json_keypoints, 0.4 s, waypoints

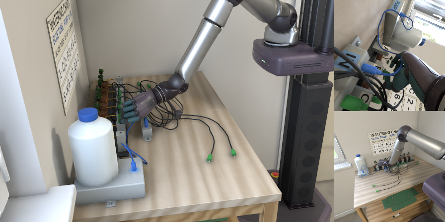R 732 277 950, 91 -24 -34, 27 96 4, 14, tips 17 26 107, 18 66 107, 6 43 74, -10 41 65, -22 39 59. Base. Camera 682 1354 1493, -9 -89 -44, -99 13 -5
{"arm": {"points": [622.6, 305.8, 991.3, 726.9, 260.4, 949.4, 736.1, 293.3, 950.7], "thumb": [17.4, 25.6, 106.8], "index": [17.6, 66.4, 107.5], "middle": [6.5, 43.4, 74.0], "ring": [-10.0, 40.9, 64.8], "little": [-21.6, 39.0, 59.3]}, "base": [0.0, 0.0, 0.000]}

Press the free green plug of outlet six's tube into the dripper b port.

{"arm": {"points": [607.4, 310.7, 1000.6, 712.5, 268.4, 958.8, 719.9, 294.7, 959.8], "thumb": [17.4, 29.2, 105.8], "index": [17.9, 63.3, 106.6], "middle": [6.5, 43.3, 73.0], "ring": [-10.0, 40.0, 65.6], "little": [-21.0, 39.8, 58.7]}}
